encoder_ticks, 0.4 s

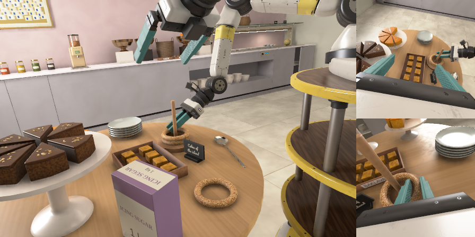R joints 14 70 8 102 137 40 -10, 719 -53 701, 66 49 -57, 60 -80 0, 24. L joints 20 21 -10 122 81 41 36, 616 250 998, 63 -45 -63, -65 -75 -12, 110. Camera 442 743 1021, 28 -91 -32, -96 -27 -7
2212,2842,2137,3214,3609,2499,1935,24,2274,2285,1934,3431,2975,2518,2462,110

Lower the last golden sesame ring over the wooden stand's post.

2213,2821,2138,3234,3609,2497,1938,29,2287,2296,1937,3453,3020,2515,2415,70
